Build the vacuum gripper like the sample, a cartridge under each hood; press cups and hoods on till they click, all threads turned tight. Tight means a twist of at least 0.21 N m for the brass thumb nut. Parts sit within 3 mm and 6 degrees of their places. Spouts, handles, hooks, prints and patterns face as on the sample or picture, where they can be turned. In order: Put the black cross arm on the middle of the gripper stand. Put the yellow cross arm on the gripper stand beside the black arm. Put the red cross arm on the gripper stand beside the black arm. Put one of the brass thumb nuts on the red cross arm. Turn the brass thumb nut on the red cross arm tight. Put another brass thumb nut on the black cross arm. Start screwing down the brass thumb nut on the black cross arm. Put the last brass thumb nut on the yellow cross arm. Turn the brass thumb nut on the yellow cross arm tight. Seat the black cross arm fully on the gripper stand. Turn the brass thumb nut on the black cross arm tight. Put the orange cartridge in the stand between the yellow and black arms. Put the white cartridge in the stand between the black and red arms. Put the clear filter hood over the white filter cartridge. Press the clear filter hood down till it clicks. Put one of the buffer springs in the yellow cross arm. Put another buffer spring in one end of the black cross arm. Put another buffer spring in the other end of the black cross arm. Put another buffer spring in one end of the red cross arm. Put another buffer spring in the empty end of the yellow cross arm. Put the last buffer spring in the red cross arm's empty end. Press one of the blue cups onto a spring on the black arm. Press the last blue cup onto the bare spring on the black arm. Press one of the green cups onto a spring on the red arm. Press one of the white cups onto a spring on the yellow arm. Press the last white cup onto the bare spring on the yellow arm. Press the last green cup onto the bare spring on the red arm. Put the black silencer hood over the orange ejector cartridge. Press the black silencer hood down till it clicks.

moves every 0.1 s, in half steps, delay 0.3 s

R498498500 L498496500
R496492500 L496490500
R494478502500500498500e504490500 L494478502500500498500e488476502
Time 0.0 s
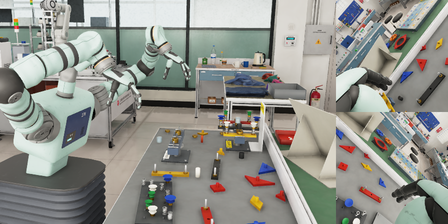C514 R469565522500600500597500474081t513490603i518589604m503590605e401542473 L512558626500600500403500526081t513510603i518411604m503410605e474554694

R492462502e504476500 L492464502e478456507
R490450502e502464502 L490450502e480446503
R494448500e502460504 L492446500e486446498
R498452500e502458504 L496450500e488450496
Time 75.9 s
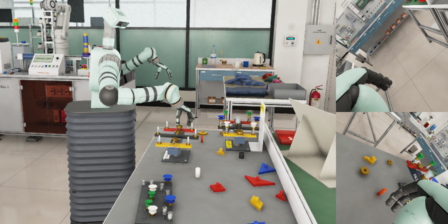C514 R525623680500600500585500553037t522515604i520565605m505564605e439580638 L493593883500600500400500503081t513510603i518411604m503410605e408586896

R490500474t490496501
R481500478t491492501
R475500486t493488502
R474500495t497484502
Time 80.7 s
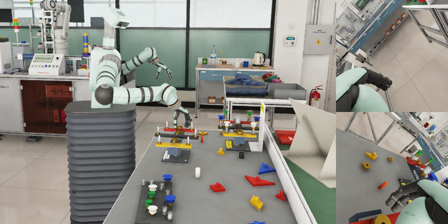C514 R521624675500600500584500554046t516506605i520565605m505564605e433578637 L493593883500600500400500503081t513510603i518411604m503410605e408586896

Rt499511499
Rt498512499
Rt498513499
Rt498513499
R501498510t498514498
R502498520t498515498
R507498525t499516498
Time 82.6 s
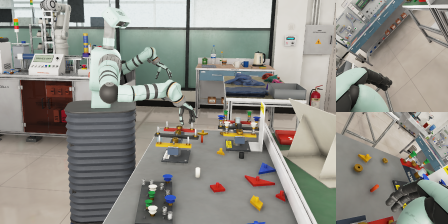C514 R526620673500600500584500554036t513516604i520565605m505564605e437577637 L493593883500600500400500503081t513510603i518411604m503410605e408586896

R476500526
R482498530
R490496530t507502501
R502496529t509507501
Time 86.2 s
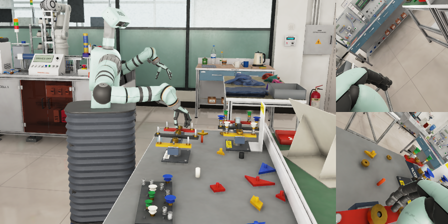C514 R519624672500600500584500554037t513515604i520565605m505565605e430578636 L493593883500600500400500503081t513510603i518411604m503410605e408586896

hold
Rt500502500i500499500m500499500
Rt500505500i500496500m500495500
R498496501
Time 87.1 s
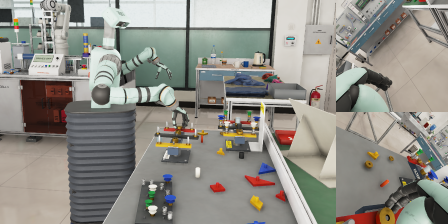C514 R518624673500600500584500554030t513518604i520561605m505560605e430578636 L493593883500600500400500503081t513510603i518411604m503410605e408586896

Ri500496500m500501500
Ri500496500
Rt501510498i499496499m500495498
Rt502520495i498492497m499489496
Rt502520495i498491497
R498498501500518500500t502522494i498489497m499489496
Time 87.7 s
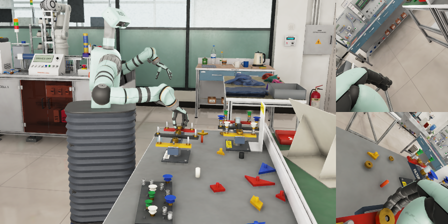C514 R518624674500600500584500554026t512517604i521555606m505556605e430578636 L493593883500600500400500503081t513510603i518411604m503410605e408586896

R498496501500540500500
R498496499500550500500t503523493i499489496m500488495
R498498501500552500500t503524492i499487496m500487495e497514505
R498498501500552500500t504526491i498486495m500486494
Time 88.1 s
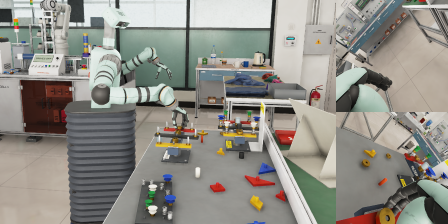C514 R518624673500600500591500541023t512519604i520555605m505554605e429577636 L493593883500600500400500503081t513510603i518411604m503410605e408586896

R496496501500552500500t505529490i497486495m499485494
R496498501500552500500t506531488i497485494m499484492
R498498501500552500500t506530488
R498496501500536500500
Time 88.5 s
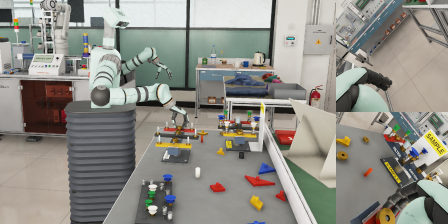C514 R518624673500600500600500502022t511520604i520554605m505555605e429580637 L493593883500600500400500503081t513510603i518411604m503410605e408586896

Rm500484493
R496496501500502500500
hold
Rt504526491i498487495m500486494
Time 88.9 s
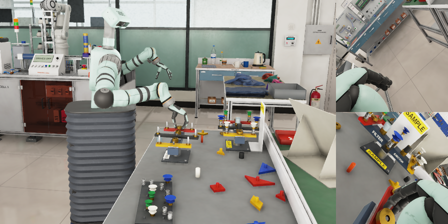C514 R518624673500600500597500477022t511520604i520554605m505554605e432583638 L493593883500600500400500503081t513510603i518411604m503410605e408586896

Rt502511498i499494499m500494498
Rt500499500i500501500m499500500
Rt500499500m499501500
Rt500498500i500501500m500501500
R498498501t500498500i500502500m500502500
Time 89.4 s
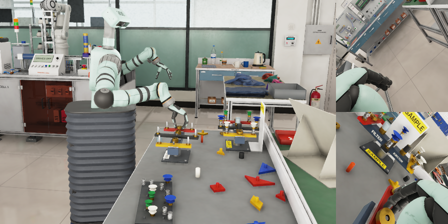C514 R518624673500600500597500477023t511520604i520555605m505555606e432583638 L493593883500600500400500503081t513510603i518411604m503410605e408586896

Rt500496500i500504500m500504500
Rt501494500i500508500m500509499
Rt501497500m501507499
Ri500504500
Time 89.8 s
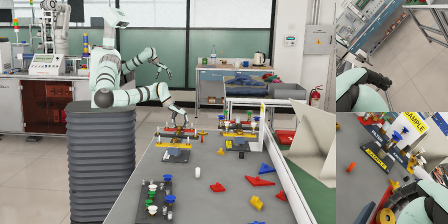C514 R518624673500600500597500477028t511517604i520557605m505557606e432583638 L493593883500600500400500503081t513510603i518411604m503410605e408586896

hold
hold
hold
hold
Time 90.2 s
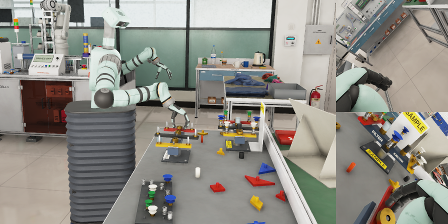C514 R518624673500600500597500477039t512513604i520564605m506565605e432583638 L493593883500600500400500503081t513510603i518411604m503410605e408586896

R498498501500498500500
R498498501500464500500e484492496
R498498501501420502500
R496498499500400500500e487458485
R497496497501400498500
R501494498501432498500
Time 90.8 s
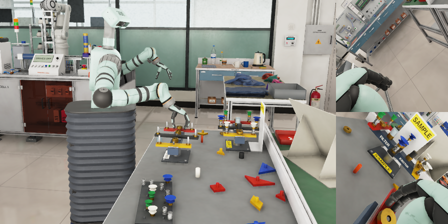C514 R518624674499600500600501506039t512513604i520564605m506565605e430579637 L493593883500600500400500503081t513510603i518411604m503410605e408586896

R502494499501472498500
hold
hold
hold
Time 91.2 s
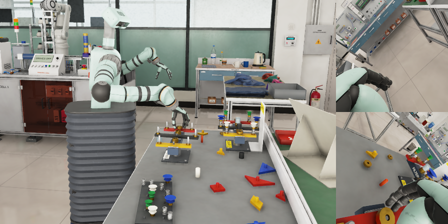C514 R518624673500600500584500554039t512513604i520564605m506565605e431575635 L493593883500600500400500503081t513510603i518411604m503410605e408586896

hold
Rt501505500i500495500m500496500
Rt501506500
Ri500494500m500496500
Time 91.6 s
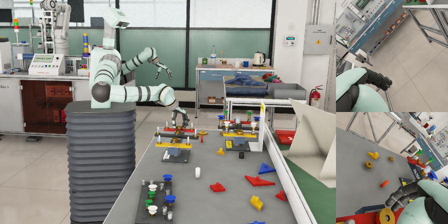C514 R518624674500600500584499554039t512514604i520564605m506565605e430575635 L493593883500600500400500503081t513510603i518411604m503410605e408586896

Rt500504500i500494500m500496500
Rt500499500i500494500m500496500
Ri500494500m500496500
Ri500499500m500496500
Rm500496500
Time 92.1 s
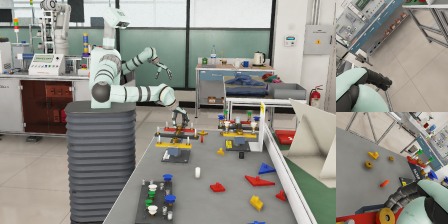C514 R518624673500600500584500554028t513518604i520557606m506560605e430575635 L493593883500600500400500503081t513510603i518411604m503410605e408586896

Rm500496500
Rt500504500i499496499m500499500
Rt501514497i499491498m500495498
Rt502518496i498489497m499493497
R498498499500508500500t502517496m499492497
R498498499500528500500t502520494i498489496m499491496
R498496501500546500500t502521494i498487496m500490496e494502502
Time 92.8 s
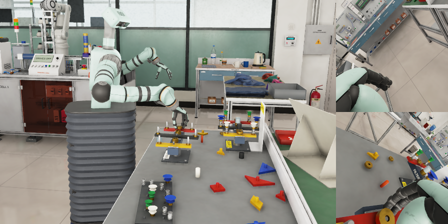C514 R518624674500600500584500554024t512518604i520555606m506556605e430575635 L493593883500600500400500503081t513510603i518411604m503410605e408586896

R498498499498552501500t504524492i498486495m500489495
R498498499500552500500t507527491i497485495m500487495
R499498498500552500500t509529489i497484494m499485493
R499496496500554500500t512529489
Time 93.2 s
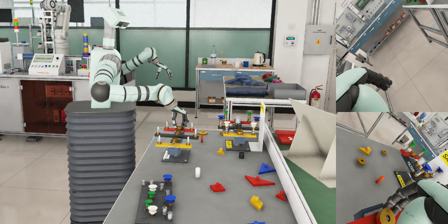C514 R518624674500600500595500532022t509520604i521553605m505555605e429575636 L493593883500600500400500503081t513510603i518411604m503410605e408586896

R497496497500556500500t514529489e515526508
R498496501500546500500t515528489
R497496503500524500500
Rt518528489i494484493m500487494
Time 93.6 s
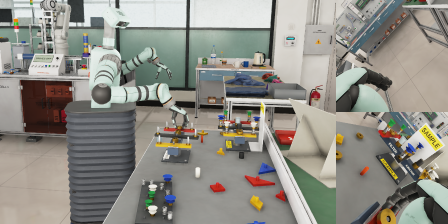C514 R518624673500600500600500493019t504522603i522552605m505554604e431579637 L493593883500600500400500503081t513510603i518411604m503410605e408586896

R497496503500502500500
Rt520528489i495483493
hold
R497496503500500500500t520528488
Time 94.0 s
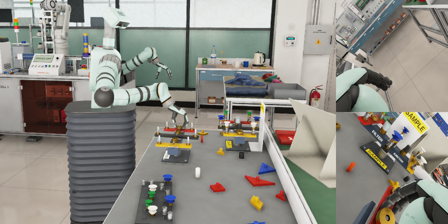C514 R518624673500600500597500477018t503523603i522553605m505554604e432581637 L493593882500600500400500503081t513510603i518411604m503410605e408586896

R497496505
Rt518529488i495481492m499492497
hold
Rt514521493i496485495m499495498
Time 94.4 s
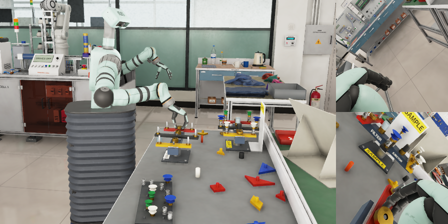C514 R518624672501600500597499477017t507522603i522554605m505550603e432581637 L493593882500600500400500503081t513510603i518411604m503410605e408586896

Rt504506499i499496499m500498499
Rt500499500i501500500m501501500
Rt500499500i500501500m501501500
Rt501499500i500502500m501502500
Rt502498500i500503500m500502500
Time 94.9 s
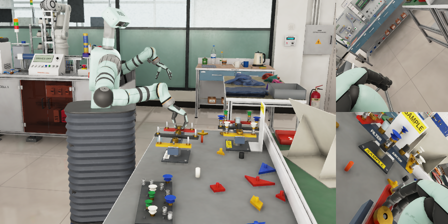C514 R518624672501600499597499477019t506521603i522555606m505551604e432581637 L493593882500600500400500503081t513510603i518411604m503410605e408586896

Rt504495500i500508499m500507500
Rt507492501i499509500m500512501
Rt507493501i498507500m500513501
Rt504497501m500507501
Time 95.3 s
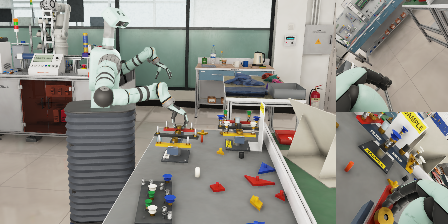C514 R518624673501600500597499477026t506518603i522558606m505555604e432581637 L493593883500600500400500503081t513510603i518411604m503410605e408586896

Rt502501501m500501501
hold
Rt500502500
hold
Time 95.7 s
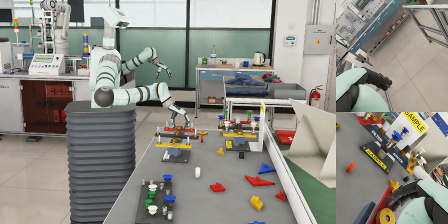C514 R518624673500600500597499477041t512512604i521565606m505566605e432581637 L493593883500600500400500503081t513510603i518411604m503410605e408586896

R497496503501500502500
R497496503
R498496501500490500500
R498498499500452500500
R496500499501414502500e477460486
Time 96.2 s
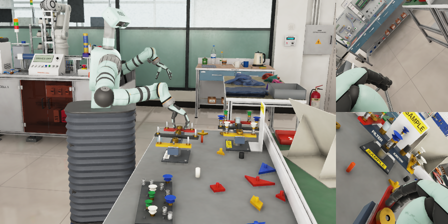C514 R518624673500600500597500477038t512514605i520565606m505565606e433581637 L493593883500600500400500503081t513510603i518411604m503410605e408586896

R498498499500398500500
R499496498501404498500e508472493
R502494499503444497500
R501494502501482498500
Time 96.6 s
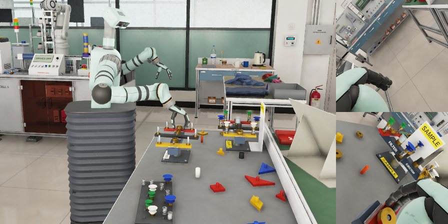C514 R517624674498600499598502521038t512514605i520565606m505565606e430573635 L493593883500600500400500503081t513510603i518411604m503410605e408586896

R498496501500496500500
hold
hold
Rt500503500i500496500m500496500
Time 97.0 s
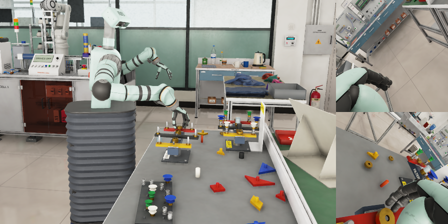C514 R518624674500600500584500554038t512514605i520565606m505565606e431573635 L494593883500600500400500503081t513510603i518411604m503410605e408586896

Rt500505500i500494500m500494500
Ri500494500
Rt500505500i500493500m500494500
Rt500499500i500493500m500494500
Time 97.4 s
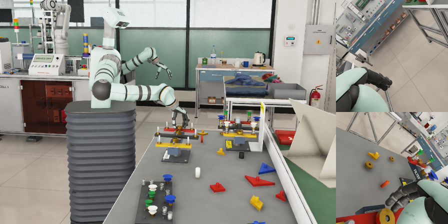C514 R518624674500600500584500554035t512515605i520563606m505563606e431573635 L493593883500600500400500503081t513510603i518411604m503410605e408586896

Rt500499500i500493500m500494500
Rt500501500i499497500m500499500
Rt502517496i498492497m500493496
Rt503530490i497486495m499487494
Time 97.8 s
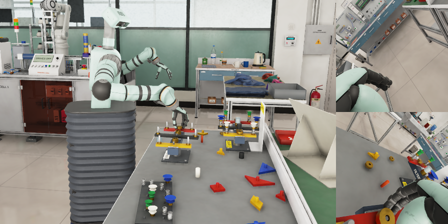C514 R518624674500600500584500554026t512518605i521556606m505557606e431573635 L493593883500600500400500503081t513510603i518411604m503410605e408586896

Rt504533487i498484493m499485492
R498496499500506500500t502526491i498487495m499488495
R498496501500526500500
R498498501500544500500
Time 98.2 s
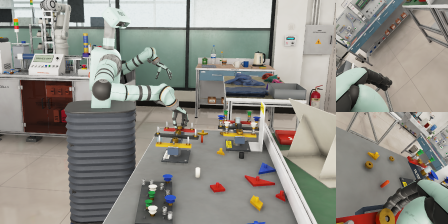C514 R518624674500600500584500554022t513520604i520554606m505555605e431573635 L493593883500600500400500503081t513510603i518411604m503410605e408586896

R498498499500550500500t504525491
R499498498498552501500t507527490i497486495m500487494
R499498498500554500500t509529488i497485494m500484493
R499498496500554500500t512533486i497484494m500483492e506526507
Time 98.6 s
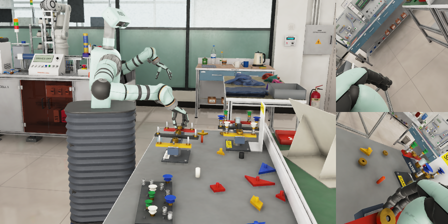C514 R517624674500600500594500534021t508521604i521554605m504555605e430572635 L493593883500600500400500503081t513510603i518411604m503410605e408586896

R499496496500554500500t515534485i497483493m500482491
R498496501499548498500m500484492
R497494503499530498500t516533485i495482492
R497494503
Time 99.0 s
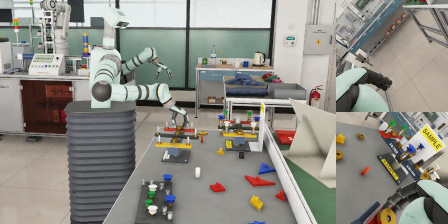C514 R518624673499600500600501495019t504522603i521553605m504554605e432576636 L494593883500600500400500503081t513510603i518411604m503410605e408586896

Rt520532485i495481492
hold
R497496503500500500500m500489495
hold
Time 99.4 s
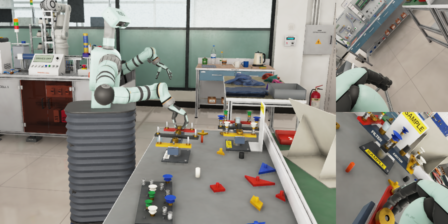C514 R518624673501600500597499477016t503524603i518554605m504551603e433578636 L494593882500600500400500503081t513510603i518411604m503410605e408586896

Rt517532485i498479491m500492497
hold
Rt515527489i497482493m501494497
Rt505511498i495493498m500499499
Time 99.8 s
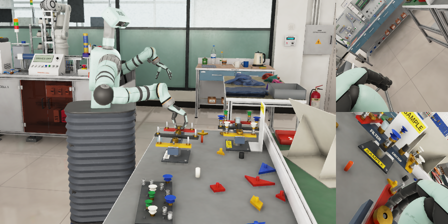C514 R518624672501600499597499477015t506524603i519555605m504549603e432578636 L493593882500600500400500503081t513510603i518411604m503410605e408586896

Rt498500499i496501500m500502500
Rt498499500i499501500m499502500
Rt500499500i499502500m500502500
Rt501499500i499502500m500502500
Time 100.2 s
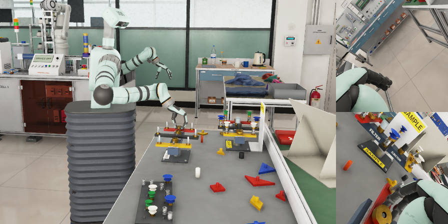C514 R518624672501600499597499476016t507523603i521555606m504548603e432578636 L493593882500600500400500503081t513510603i518411604m503410605e408586896

Rt503496500i499505500m500506500
Rt506490501i499510500m501514501
Rt509484501i500514500m501523501
Rt507484501i500514500m502520502
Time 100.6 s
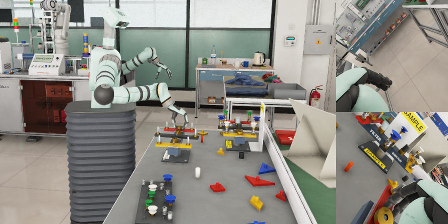C514 R518624672501600499597499476021t504520603i520557606m503552603e433578636 L493593883500600500400500503081t513510603i518411604m503410605e408586896

Rt503491501m501511501
Rt501497500
hold
R499496502
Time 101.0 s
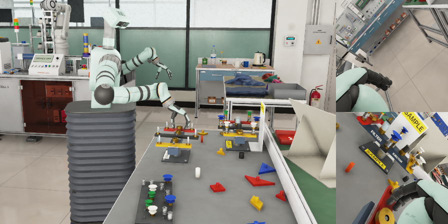C514 R518624673501600500597499477055t513505604i520572606m505574605e433578637 L493593883500600500400500503081t513510603i518411604m503410605e408586896

R497496505501500502500
hold
R498496501
R498482501
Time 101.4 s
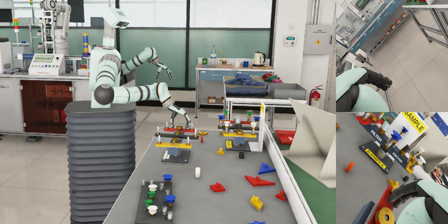C514 R518624673501600500597499477058t513504604i520574606m505575605e433578636 L493593883500600500400500503081t513510603i518411604m503410605e408586896

R499464502500498500500
R504444515500490500500
R513432532500480500500
R526454555500474500500
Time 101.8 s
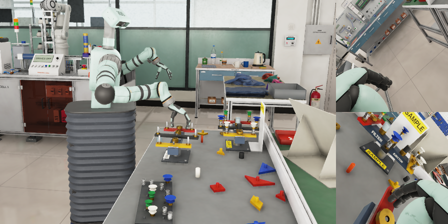C514 R518622674500600500597500477058t513504604i520574606m505575605e434575636 L493593883500600500400500503081t513510603i518411604m503410605e408586896

R537490577500472500500
R541516582502474499500e573544529
R540532580502474499500e565566537
R538542579502472499500
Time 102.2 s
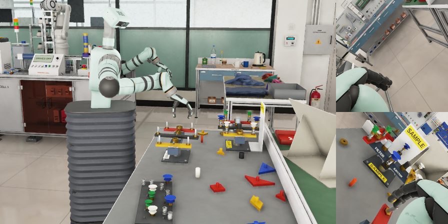C514 R521612681500600500599500489058t513504604i520574606m505575605e441569635 L493593883500600500400500503081t513510603i518411604m503410605e408586896

R535548575502472499500
R532554574502472499500
R532558572499474498500
R530560566499474498500
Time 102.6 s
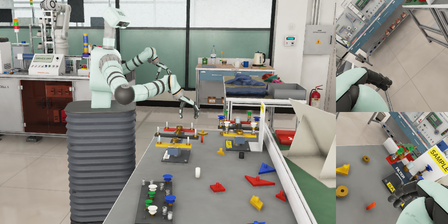C514 R530618698499600500600501510058t513504604i520574606m505575605e455581643 L494593883500600500400500503081t513510603i518411604m503410605e408586896

R527560557502476499500
R518548539502482499500
R509532522501488498500
R501516510
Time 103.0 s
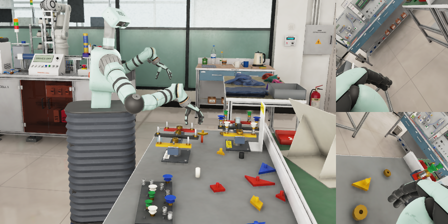C514 R539633715499600499595501532058t513504604i520574606m505575605e466595656 L493593883500600500400500503081t513510603i518411604m503410605e408586896

hold
R498500499
hold
hold
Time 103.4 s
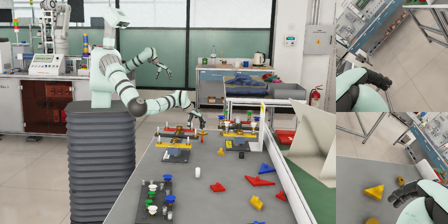C514 R541639720500600500592500539058t513504604i520574606m505575605e467597658 L493593883500600500400500503081t513510603i518411604m503410605e408586896

hold
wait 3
R498510492t500506500i500497500m500495500
R497524488
R498530492t500506500i500497500m500495500
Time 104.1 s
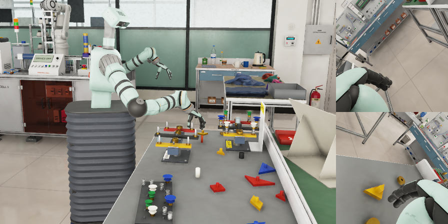C514 R541639720500600500592500539058t513504604i520574606m505575605e467598658 L493593883500600500400500503081t513510603i518411604m503410605e408586896

R497532497t500505500i500496500m500495500
R498528499t500505500i500496500m500495500
R498520499i500496500m500495500
R498510499t500504500i500496500m501495500
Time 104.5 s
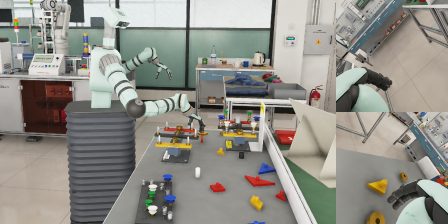C514 R540645718500600500592500539049t513509604i520572606m505570605e464600659 L493593883500600500400500503081t513510603i518411604m503410605e408586896

Rt500504500i500495500m501495500
Ri500495500m500495500
R500496500t500504500i500494500m500495500
Rt500504500i500494500m500495500
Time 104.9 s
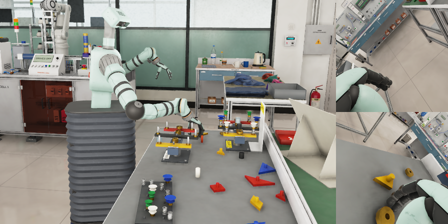C514 R540649718500600500592500539039t513514604i520567606m505564605e464601660 L493593883500600500400500503081t513510603i518411604m503410605e408586896

Ri500494500m500495500
Rt500504500i500494500m500495500
Rt500504500i500494500m500495500
Rt500501500i500498500m500499500
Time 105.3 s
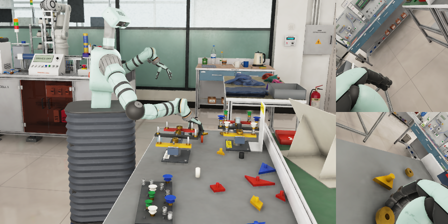C514 R540649718500600500592500539028t513518604i520560606m506558605e464601660 L493593883500600500400500503081t513510603i518411604m503410605e408586896

R498494499t500507498i500496498m500497498
R498478499t501514496i499494497m500495497
R498456499t501518495i499492497m499493496
R496428493500496500500t501516496m499493497
